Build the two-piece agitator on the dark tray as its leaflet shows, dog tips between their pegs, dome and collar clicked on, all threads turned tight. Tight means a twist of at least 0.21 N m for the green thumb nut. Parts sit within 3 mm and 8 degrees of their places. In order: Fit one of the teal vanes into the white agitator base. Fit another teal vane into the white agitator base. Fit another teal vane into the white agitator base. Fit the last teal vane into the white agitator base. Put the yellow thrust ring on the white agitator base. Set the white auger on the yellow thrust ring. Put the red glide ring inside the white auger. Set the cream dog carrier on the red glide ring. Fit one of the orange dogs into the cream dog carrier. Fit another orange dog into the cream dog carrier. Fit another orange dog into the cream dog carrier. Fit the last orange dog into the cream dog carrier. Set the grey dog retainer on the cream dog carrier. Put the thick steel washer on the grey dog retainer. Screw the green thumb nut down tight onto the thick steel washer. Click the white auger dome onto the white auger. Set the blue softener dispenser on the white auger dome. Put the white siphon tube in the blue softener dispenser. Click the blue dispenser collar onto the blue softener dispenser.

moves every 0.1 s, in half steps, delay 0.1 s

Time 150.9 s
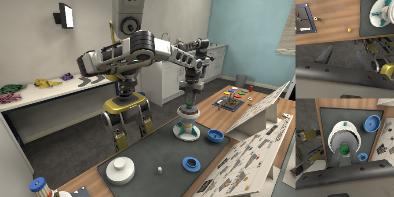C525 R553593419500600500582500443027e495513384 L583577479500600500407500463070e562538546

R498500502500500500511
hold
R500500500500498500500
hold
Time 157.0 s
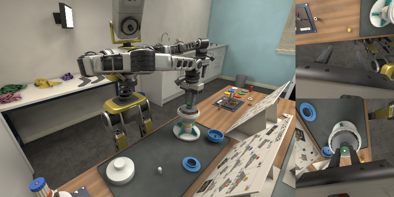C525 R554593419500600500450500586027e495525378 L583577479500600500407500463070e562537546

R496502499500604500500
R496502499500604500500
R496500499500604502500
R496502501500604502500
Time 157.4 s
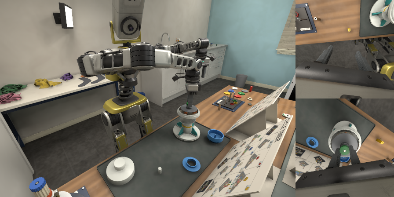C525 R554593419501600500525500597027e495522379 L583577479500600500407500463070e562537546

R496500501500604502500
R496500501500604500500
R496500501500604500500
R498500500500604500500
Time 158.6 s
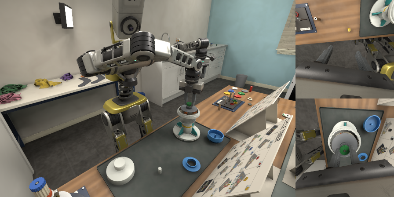C525 R553593419500600499583500444027e495513384 L583577479500600500407500463070e562537546

hold
R500500500
hold
R502500500500494502500
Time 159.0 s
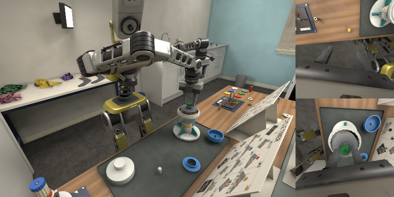C525 R553593419500600499582500443038e495513384 L583577479500600500407500463070e562537546

R500500500500468502500
R500500500500438500500
R500500500502414500500
R500500500500400500500
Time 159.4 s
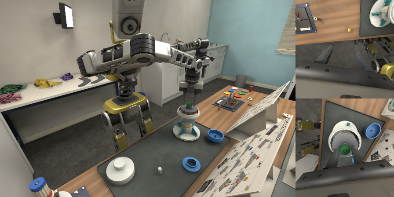C525 R553593419500600499596500472038e495515383 L583577479500600500407500463070e562537546

R500500500500394500500
R500500500500392500500
R500500500500392500500
R500500500500392500500
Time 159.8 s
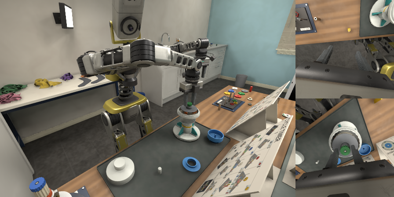C525 R553593419500600499587501549038e495519381 L583577479500600500407500463070e562537546

R500502500500392500500
R502502500502392500500
R500500500500392500500
R500498500500394500500
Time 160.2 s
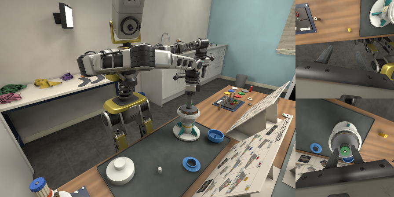C525 R553594419500600500524500597038e495522379 L583577479500600500407500463070e562537546

R500500500500394500500
R500500500500392500500
R500500500500392500500
R500500500500392500500
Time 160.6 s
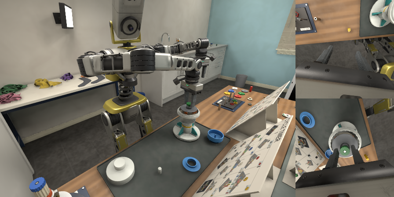C525 R553593419500600500447500585038e495525378 L583577479500600500407500463070e562537546

R500500500500392500500
R500500500500392500500
R500500500500392500500
R500502500500392502500
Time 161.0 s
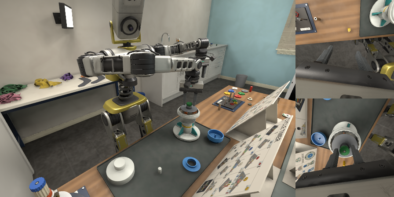C525 R553593419500600500402500520038e495527377 L583577479500600500407500463070e562537546

R500502500500392502500
R500500500500392500500
R500500500500392500500
R500500500500396500500
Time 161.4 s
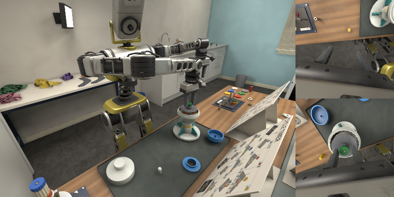C525 R553593419500600500418500442038e495529377 L583577479500600500407500463070e562537546

R500500500500406500500
R500500500500422500500
R500500500500456500500
R500500500500486500500
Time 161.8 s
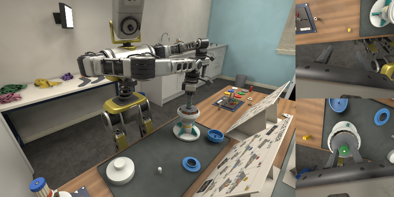C525 R553594419500600500469500405038e495531377 L583577479500600500407500463070e562537546

hold
hold
R500500500500500500462
hold
hold
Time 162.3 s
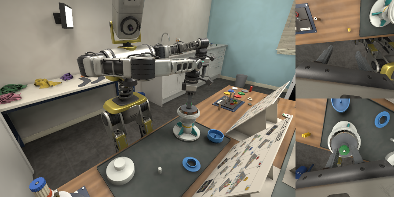C525 R553594419500600500471500404027e495531377 L583577479500600500407500463070e562537546

hold
R500500498500516500500
R500500498500544500500
R500500498500572500500
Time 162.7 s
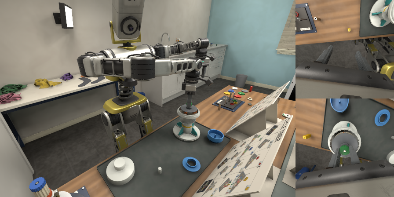C525 R553594419500600500467500406027e495531377 L583577479500600500407500463070e562537546

R500500498500592500500e500488502
R500500498500600500500
R500500498500602500500
R500500498500604500500
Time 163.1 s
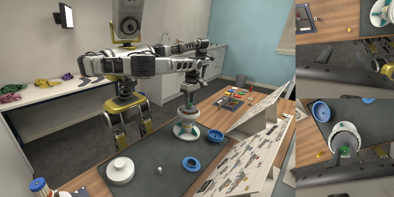C525 R553594419500600500413500451027e495529377 L583577479500600500407500463070e562537546

R500500498500604500500
R500500498500604500500
R498500498500604500500
R498500498500604500500
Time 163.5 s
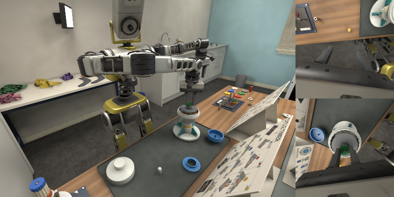C525 R554594419500600500403500525027e495528378 L583577479500600500407500463070e562537546

R498500498500604500500
R498500498500604500500
R498500498500604500500
R498500498500604500500e499482504
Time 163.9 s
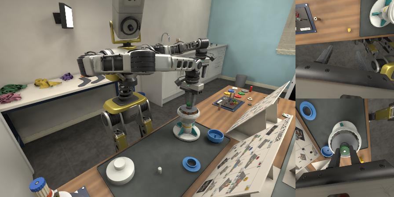C525 R554594419500600500448500585027e495526378 L583577479500600500407500463070e562537546

R498500498500604500500
R498500498500606500500
R496500499500606500500
R496500499500604500500
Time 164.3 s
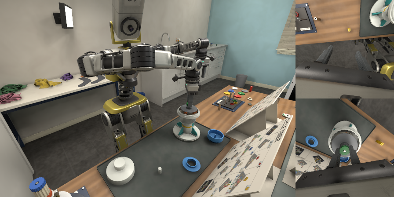C525 R554594419500600499522501598027e495523379 L583577479500600500407500463070e562538546

R496500501500604500500
R498500500500598500500
R498500500500586500500
R498500500500562500500
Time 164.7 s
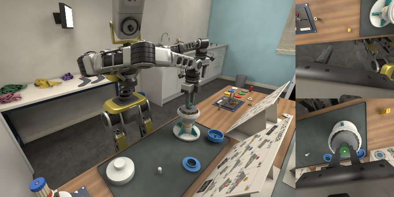C525 R554594419500600499581501559027e495520380 L583577479500600500407500463070e562538546

R498500500500532500500
hold
hold
R498500500500522500500
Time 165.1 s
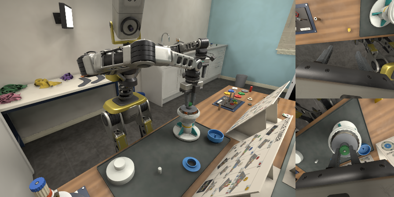C525 R554594419500600499591501542027e496519381 L583577479500600500407500463070e562538546

R498500500500540500500
R498500500500548500500
R498500500500546500500
R498500500500530498500
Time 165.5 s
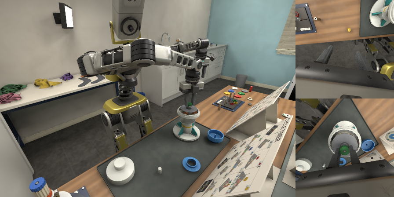C525 R554594419499600499599501517027e496518382 L583577479500600500407500463070e562538546

R498500500500514498500
hold
hold
R498500500500504500512
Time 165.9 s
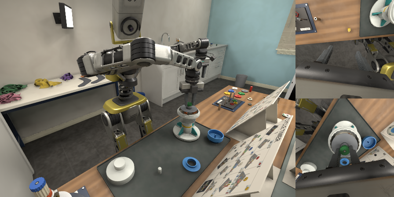C525 R554594419500600499600500509027e495518382 L583577479500600500407500463070e562538546

hold
hold
hold
R500496500
R500476500
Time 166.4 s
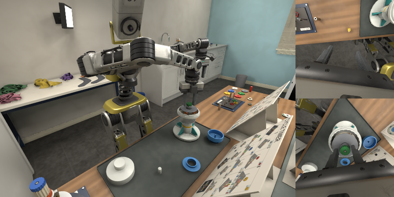C525 R553594419500600499600500507039e495517382 L583577479500600500407500463070e562538546

R498456498500500500531
R483446487500498500500
R462452475
R440482458502496500500
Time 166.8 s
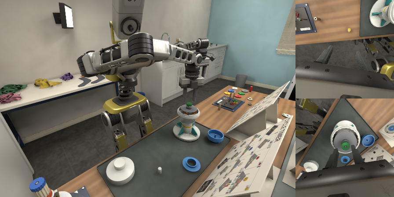C525 R552586418500600499600500508039e493513380 L583577479500600500407500463070e562538546

R423516445500494500500
R414532441500494502500
R412534441500494502500
R414534441500494500500
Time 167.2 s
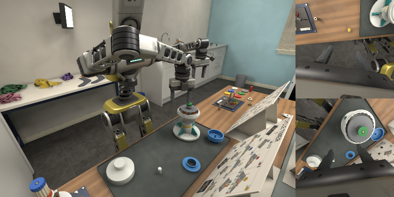C525 R536587407500600499599500511070e481509367 L583577479500600500407500463070e562538546

R414534441500496500500e428496448
R414534441500496502500
R414534441500494502500
R413534439500494500500
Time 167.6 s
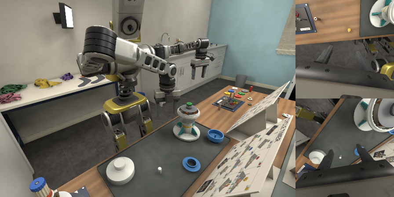C525 R517594394500600499599500515070e465509355 L583577479500600500407500463070e562537546

R413534439500494500500
R414534441500494502500
R414534443500494502500
R414532441498496500500e387550477
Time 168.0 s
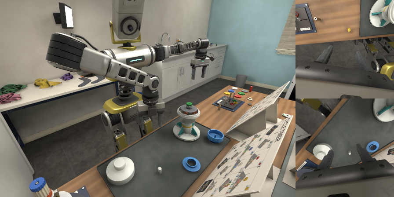C525 R499602381500600500598500520070e445512346 L583577479500600500407500463070e562537546

R413532439498496500500e372574484
R411534439500494500500e369570501
R414536441500494502500e377560516
R423544447498496502500e399558524
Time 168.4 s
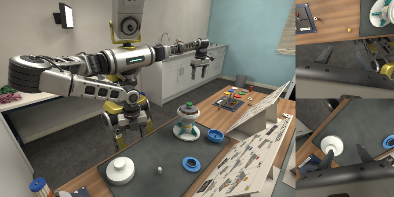C525 R480609368501600500597499524070e418525343 L583577479500600500407500463070e562537546

R435554453498496500500e420548525
R457554470
R479548488
R495528497
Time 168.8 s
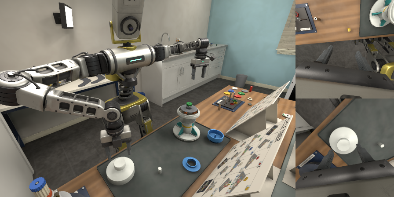C525 R466619358500600500596500527070e400535348 L583577479500600500407500463070e562537546

hold
R502500500
hold
R500502500
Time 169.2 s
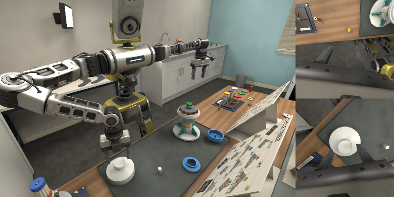C525 R465623358500600500596500527070e401536348 L583577479500600500407500463070e562537546

R502512498
R502522498
R502526498
R500526500
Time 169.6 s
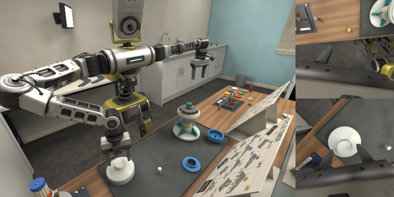C525 R465626357500600500596500527070e402537347 L583577479500600500407500463070e562537546

R500526500500500502500e507514496
R500524500e506520499
hold
R500504500
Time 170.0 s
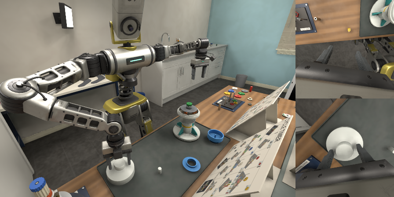C525 R465632357499600500596501526070e404540347 L583577479500600500407500463070e562538546

hold
R500500500500500500460
R500500500500500500460
R500500500500500498460
R500502500500500500460
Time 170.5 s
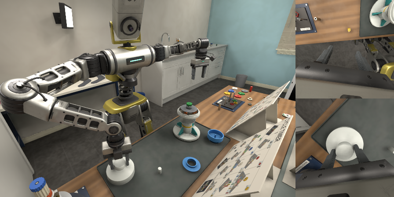C525 R466631357499600500596501526049e404541347 L583577479500600500407500463070e562538546

R500500500500500500490
R500500500500500500490
R500488500500500500490
R500468500
